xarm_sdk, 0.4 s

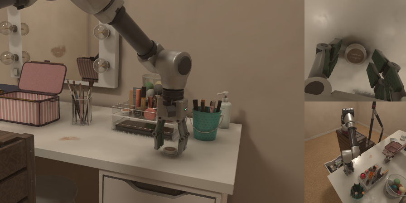R 661 519 32, 0 3 -100, -100 9 0, 62. Camera 866 -320 346, -30 93 -21, 95 32 5
arm.set_servo_cartesian([660.6, 518.9, 32.3, -179.9, 1.7, -95.3])
arm.set_gripper_position(473)

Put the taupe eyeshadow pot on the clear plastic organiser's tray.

arm.set_servo_cartesian([660.6, 519.1, 31.2, -179.9, 1.7, -95.3])
arm.set_gripper_position(283)
